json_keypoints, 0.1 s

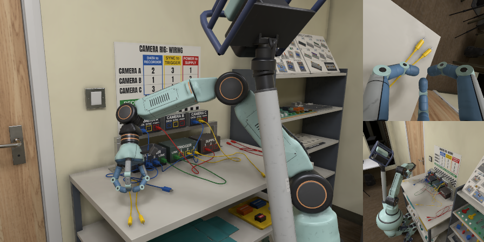R 307 418 919, -46 29 -84, 11 96 26, 19, tips 0 -18 132, 15 8 132, -15 8 133. Base. Camera -403 773 1296, 77 -61 -20, -62 -79 0
{"arm": {"points": [361.9, 383.7, 1020.1, 304.5, 399.5, 914.1, 308.9, 436.6, 924.3], "thumb": [0.0, -17.7, 132.3], "index": [14.7, 8.4, 132.3], "middle": [-15.4, 8.3, 132.6]}, "base": [0.0, 0.0, 0.000]}

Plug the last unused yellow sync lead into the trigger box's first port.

{"arm": {"points": [362.0, 385.9, 1008.1, 303.0, 401.7, 903.0, 306.8, 439.1, 913.7], "thumb": [0.0, -16.8, 132.2], "index": [14.8, 8.5, 132.3], "middle": [-15.9, 9.1, 132.9]}, "base": [0.0, -0.1, 0.000]}
